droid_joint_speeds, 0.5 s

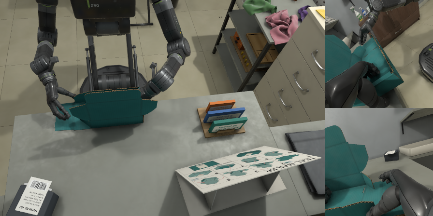R joints -3 15 3 120 41 -45 35, 472 -175 841, 40 73 -56, 91 -35 21, 96, tips 15 -9 124, 21 102 125, 4 102 125, -13 103 122, -27 99 105. L joints 45 21 -31 88 69 -90 -53, 486 97 817, 2 0 -100, -3 100 0, 72, tips 15 -3 124, 21 -91 125, 4 -90 125, -13 -91 122, -27 -92 108. Torso joints 256. Base. Camera 1074 31 1800, -49 16 -86, 16 98 9

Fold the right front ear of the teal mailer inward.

[0.31, 0.03, -0.29, -0.26, 0.19, -0.02, -0.15, 0.00, 0.000, 0.000, 0.000, 0.000, 0.000, 0.000, 0.000, 0.000, 0.000, 0.000, 0.000, 0.000, 0.000, 0.000, 0.000, 0.00, 0.00, 0.00, 0.01, 0.00, 0.00, 0.00, 0.24, 0.000, 0.000, 0.000, 0.000, 0.000, 0.000, -0.001, -0.002, 0.000, 0.000, 0.000, 0.000, 0.000, 0.000, 0.000, 0.000, 0.000, 0.000, 0.000]
